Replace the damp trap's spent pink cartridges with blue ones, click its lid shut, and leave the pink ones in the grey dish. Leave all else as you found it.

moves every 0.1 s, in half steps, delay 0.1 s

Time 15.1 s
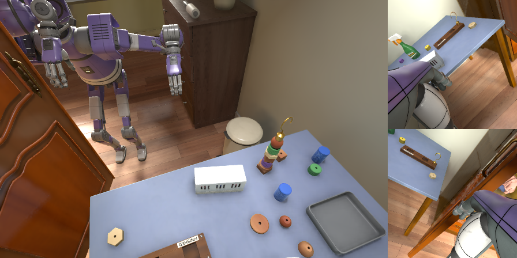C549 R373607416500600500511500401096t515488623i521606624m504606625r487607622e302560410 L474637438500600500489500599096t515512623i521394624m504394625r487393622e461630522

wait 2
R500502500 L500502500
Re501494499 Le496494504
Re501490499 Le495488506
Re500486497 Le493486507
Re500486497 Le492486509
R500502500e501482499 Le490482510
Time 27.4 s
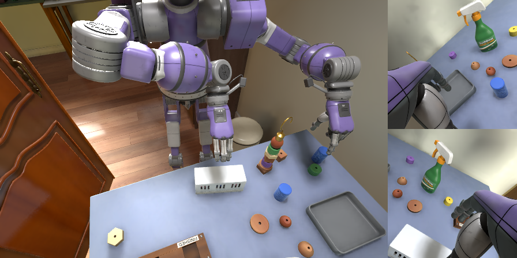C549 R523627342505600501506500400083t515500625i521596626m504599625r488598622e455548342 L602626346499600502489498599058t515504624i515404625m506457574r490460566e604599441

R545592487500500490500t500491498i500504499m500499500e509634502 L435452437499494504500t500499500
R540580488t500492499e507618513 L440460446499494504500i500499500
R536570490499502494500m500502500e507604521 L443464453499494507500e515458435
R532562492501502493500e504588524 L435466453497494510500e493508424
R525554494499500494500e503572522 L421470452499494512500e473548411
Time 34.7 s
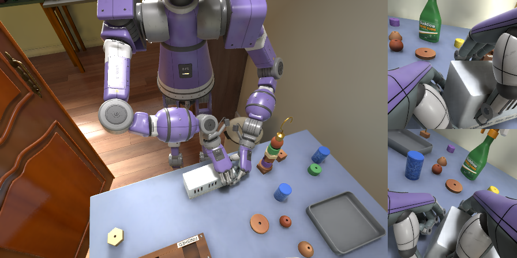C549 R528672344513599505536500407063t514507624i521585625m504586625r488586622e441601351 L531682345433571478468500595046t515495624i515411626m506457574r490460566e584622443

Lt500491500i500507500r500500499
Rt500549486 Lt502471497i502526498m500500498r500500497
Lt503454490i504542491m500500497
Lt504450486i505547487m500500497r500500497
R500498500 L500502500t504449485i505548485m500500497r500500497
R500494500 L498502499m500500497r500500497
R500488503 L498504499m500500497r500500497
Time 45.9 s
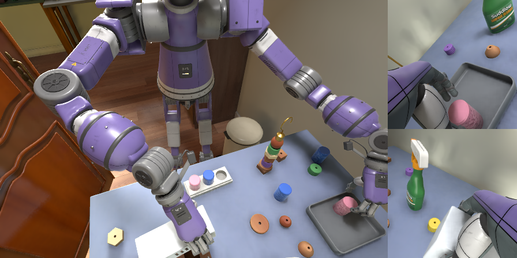C549 R502637286522597510542500409063t516507624i521585625m504586625r488586621e420573344 L630661311501600500514500599056t515491624i524421626m507420626r490458559e595605394

Rt502550486r501493500 L504482589t500499500r500501505
L505500605r500500503
L506508606
L507512609e497510602
L505510608r500500501
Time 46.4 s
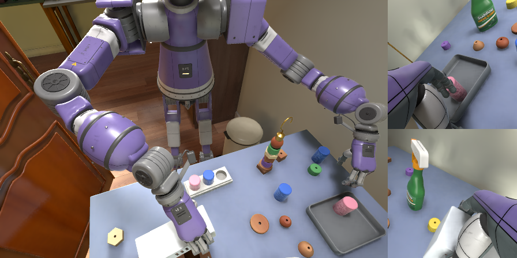C549 R502637286522597510542500409063t516507624i521585625m504586625r488586622e420573344 L631658336501600500514500599062t515492624i524415626m507414626r490459565e601608421

L505512608
L506512603
L505508582
L505506559502500501500
L502504530
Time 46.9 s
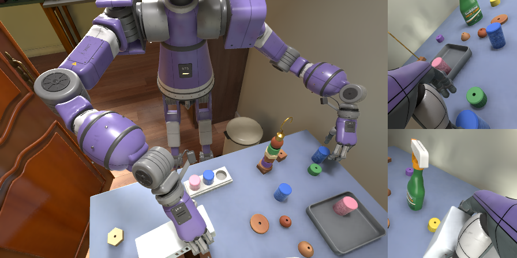C549 R502637286522597510542500409063t516507624i521585625m504586625r488586622e421573344 L632660361501600499514501599062t515492624i524415626m507414626r490460566e596610444

hold
L500502500
hold
L500500500
hold
L500512500t500495500i500504500m500505500
L499532502
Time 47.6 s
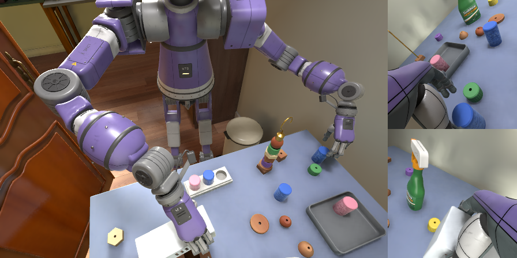C549 R502637286522597510542500409063t516507624i521585625m504586625r488586622e421573344 L632661364500600500514500599062t515492624i524415626m507414626r490460566e595610446

L499546502t500495500i500504500m500505500
L500548500t500496500i500505500m500505500
L500538500t500496500i500505500m500505500
Lt500496500i500505500m500505500
Rt501550486r500493499 L500504500t500496500i500506500m500506500
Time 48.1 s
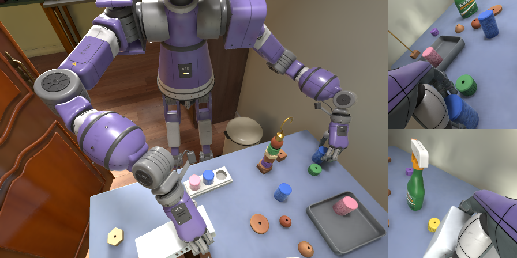C549 R502637286522597510542500409063t516507624i521585625m504586625r488586622e421573344 L632671364500600500514500599048t515485624i524422626m507422626r490460566e593613444

Lt500496500i500506500m500506500
Lt500496500i500506500m500506500
Lt500501500i500506500m500500499
Lt500495499i499503499m500503499
Lt501482496i499508498m499508497r500500498
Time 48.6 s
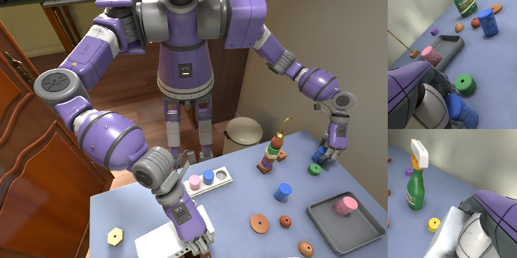C549 R502637286522597510542500409063t515507624i521585625m504586625r487586621e421573344 L632671364500600500514500599039t515483625i524429626m507428626r490460566e593613444

L498488499t503470493i498512497m499514496r500500497
L497466498t502477495i499510498m500511497
L491438488t502477495i498511497m500512496r500500497
L478416476t502478495i498512497r500500497
L465404463t502475493i498513496m500514495
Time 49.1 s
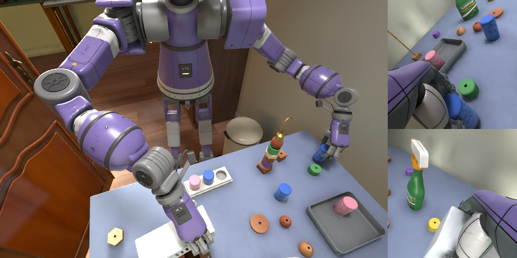C549 R502637286522597510542500409063t515507624i521585625m504586625r487586621e421573344 L631665363500600500514500599036t515480624i524429626m506429625r490459563e594611445

L457408454t503471492i498515496m500515495r500500497
L451412449t503468490i498516495m500516494
L445418447i498516496r500499497
L439424445r500499497
L435428447
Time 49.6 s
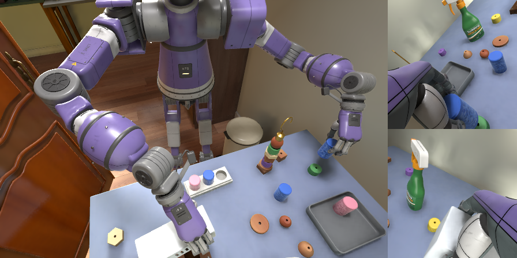C549 R502637286522597510542500409063t515507624i521585625m504586625r487586621e421573344 L620641351501600500514500599035t515480624i524430625m507429625r490459559e600605442

L428430447
L422436447m499516494r500499499
L417444451
L410450453
L407462461e514474445
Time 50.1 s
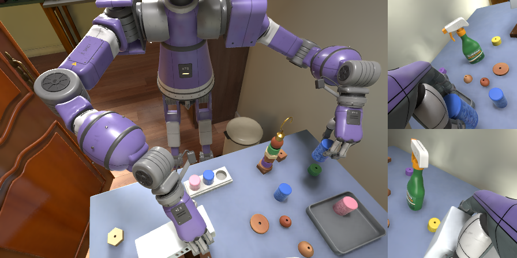C549 R502637286522597510542500409063t515507624i521585625m504586625r487586621e421573344 L599623337501600500514500599035t515480624i524430625m506429625r490458556e608597430

L399472467e507486442
L391484474e497502439
L388498481e484522439
L391512491
L392526502
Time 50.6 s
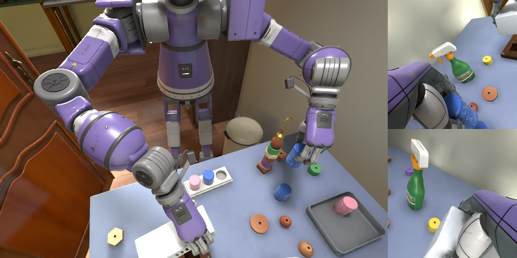C549 R502637286522597510542500409063t515507624i521585625m504586625r487586621e420573344 L572617328501600500514500599035t515480624i524430625m506429625r490457556e608595414

L396538513
L400548521
L409556526
L417564532
L425572535
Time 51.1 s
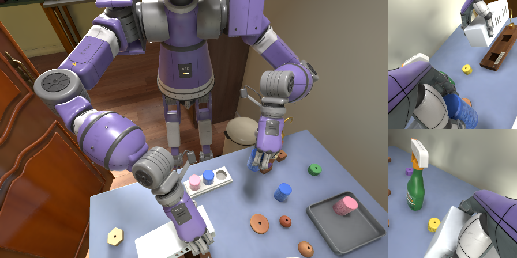C549 R502637286522597510542500409063t515507624i521585625m504586625r487586621e421573344 L545628332501600500514500599035t515480624i524430625m506429625r490457556e597608406

L430580535
L440586532
Rt503550486 L452592529
L466588524
L482572514
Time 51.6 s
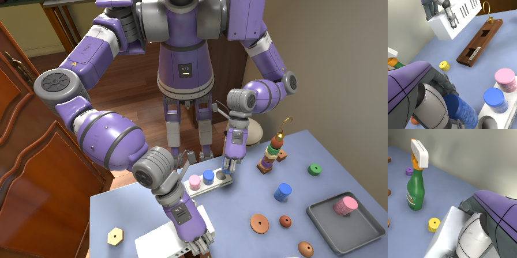C549 R502637286522597510542500409063t515507624i521585625m504586625r487586621e421573344 L527650341500600500514500599035t515480624i524430625m506429625r490457556e586621412

L494544505
L499520502
hold
L500500500
hold
L500504500
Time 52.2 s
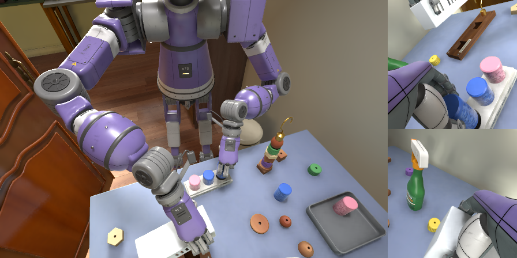C549 R502637286522597510542500409063t515507624i521585625m504586625r487586621e421573344 L525661343500600500514500599035t515480624i524430625m506429625r490457556e584624417

L498512499
L498522499
L500530500
L500532500
L500532500
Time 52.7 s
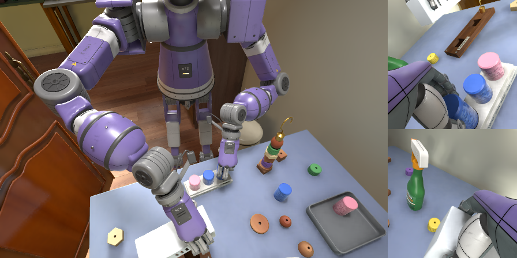C549 R502637286522597510542500409063t515507624i521585625m504586625r487586621e421573344 L525665342500600500514500599035t515480624i524430625m506429625r490457556e583625418

L500522500
L500510500
L500502500
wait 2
L500502500t501484496i499508498m500508497
Lt500501500i500501500m500501500
L500500500i500499500m500499500
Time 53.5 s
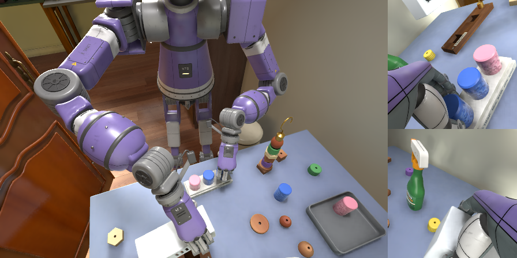C549 R502637286522597510542500409063t515507624i521585625m504586625r487586621e421573344 L524670342500600500514500599036t515481624i524430625m506429625r490457556e582625420

L502494501t500501500i500498500m500498500
L502478501t500501500i500498500m500498500
L498460499t500502500i500497500m500497500
L487448497t500507500i500492500m500492500r500501504
L471446492t500510500i499488500m500488500r500501505
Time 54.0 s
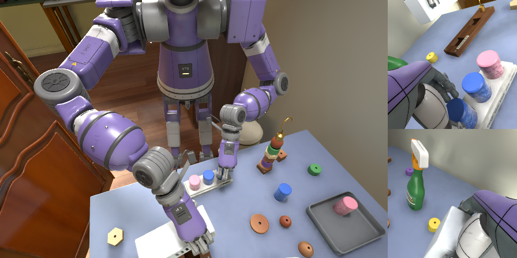C549 R502637286522597510542500409063t515507624i521585625m504586625r487586621e421573344 L524664342500600500514500599043t514484624i525426626m506425625r490457556e583625419

L445460483t501507500r500501505e458520450
L420480473m500495500r500501506
L410496466r500501505
L413504463
L430508469502502501500r500500502
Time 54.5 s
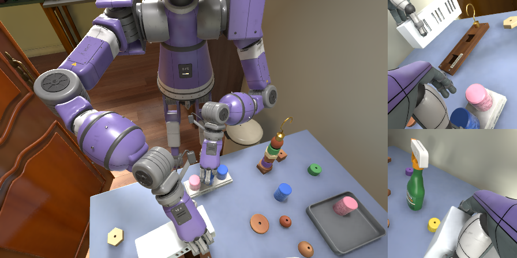C549 R502637286522597510542500409063t515507624i521585625m504586625r487586621e420573344 L506658336500600500514500599062t515492624i524415626m506415625r490460565e569631406

L453508476
L477506487
hold
hold
hold
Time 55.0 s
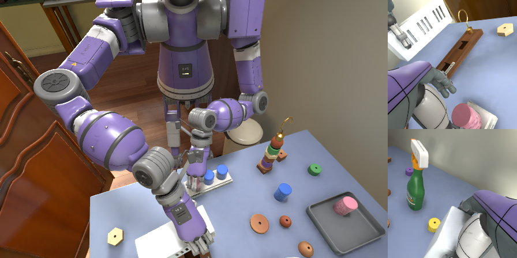C549 R502637286522597510542500409063t515507624i521585625m504586625r487586621e420573344 L498659332500600501515499599062t515492624i524415626m506415625r490459566e559632400

Rt504550486r500493500 L502522501497500500500t500494500i500504500m500505500
L502542501
L500552503i500504500m500505500
L502546501t500496500i500505500m500505500
L502530501t499496500i500505500m500505500e504500505
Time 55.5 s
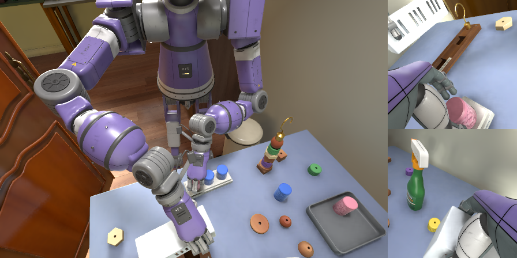C549 R502637286522597510542500409063t516507624i521585625m504586625r487586622e420573344 L498668332500600500515500599052t516487624i524419626m506420625r490459566e559633403

Li500505500m500505500e503498500
Lt500496500i500506500m500505500
L500500500500498500500t500496500i500506500m500505500
Lt500496500i500506500m500505500
Lt500501500i500501500m500502500
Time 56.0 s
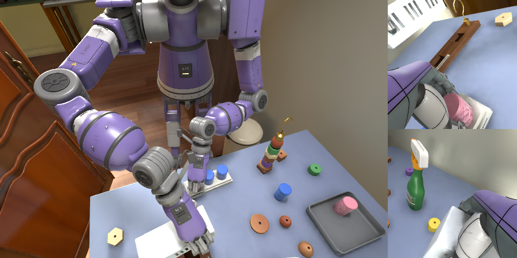C549 R502637286522597510542500409063t516507624i521585625m504586625r487586622e420573344 L498670332500600500514500599039t515482624i524427626m506427625r490459566e560633404

Lt501489498i499506498m500505498r500500499
L500496500t502477494i499511497m500510496r500500497
L500478500t503468491i498516496m500514495
L500454500r500500497
L503430500t503469491i498517496m499515495r500500497
L510412497497502500500
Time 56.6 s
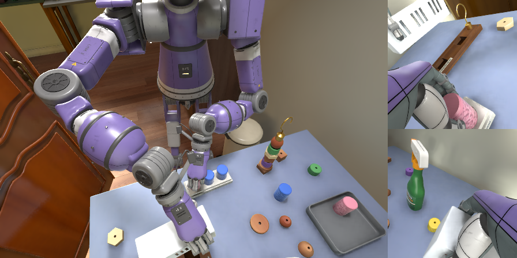C549 R502637286522597510542500409063t516507624i521585625m504586625r487586622e420573344 L498664332500600500514500599035t515480624i524429625m506429625r490459563e559633403

L524400496r500500497e517482468
L538398497497500500500e525478464
Rt502550486 L551402496497500500500r500499497
L561406494497502500500
L567408491497502500500
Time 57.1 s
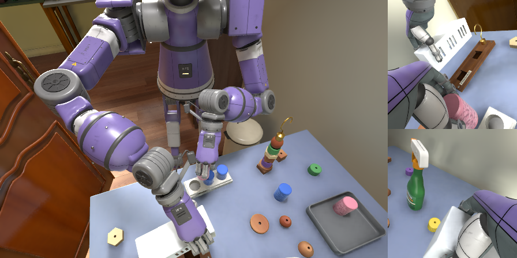C549 R502637286522597510542500409063t515507624i521585625m504586625r487586622e421573344 L507638331499600496515504599035t515480624i524430625m505430625r490459558e564629396

L574414489497500500500m500514495r500499498
L579422490497500500500
L584428489
L591432487
L595442485498500499500e572450505
